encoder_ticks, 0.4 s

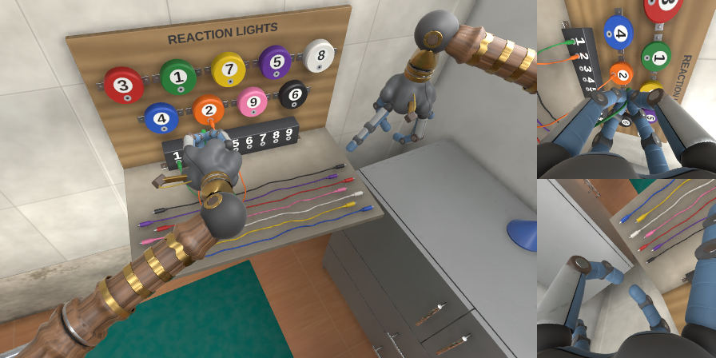R joints 59 86 -83 103 87 -98 33, 675 -374 234, 0 0 -100, 99 17 0, 19, tips 0 -19 163, 143 0 160, 0 19 163, -143 0 160. L joints 55 57 -96 130 -8 -74 -67, 757 113 269, 96 -7 -26, 24 68 69, 1, tips 0 11 179, 10 0 179, 0 -10 179, -11 0 179. Torso joints 395. Base. Camera 169 184 821, 60 -24 -77, -33 -94 4
2725,3031,1101,3215,3042,937,2424,19,0,-19,163,143,0,160,0,19,163,-143,0,160,2671,2698,955,3526,1957,1204,1282,1,0,11,179,10,0,179,0,-10,179,-11,0,179,395,0,0,2048

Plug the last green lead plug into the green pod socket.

2724,3031,1101,3214,3042,937,2423,19,0,-19,163,147,0,157,0,20,163,-146,0,157,2642,2672,972,3404,1805,1292,1354,0,0,2,174,-3,0,172,0,4,172,2,0,172,395,0,0,2048
